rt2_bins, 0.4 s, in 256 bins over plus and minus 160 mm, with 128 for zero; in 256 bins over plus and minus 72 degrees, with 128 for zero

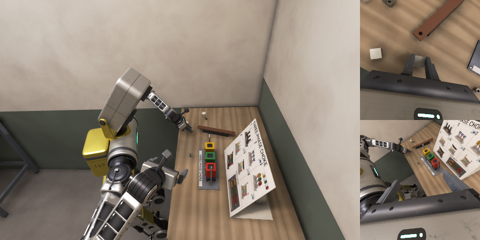R 245 -263 394, 38 72 -58, 83 -54 -13, 110. L 421 307 37, 58 4 -81, 6 -100 0, 26. Base. Camera 251 -742 988, 8 77 -63, 98 -16 -8

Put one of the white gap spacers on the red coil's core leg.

0 128 128 128 128 128 128 0 128 71 162 128 128 122 255 128 128 128
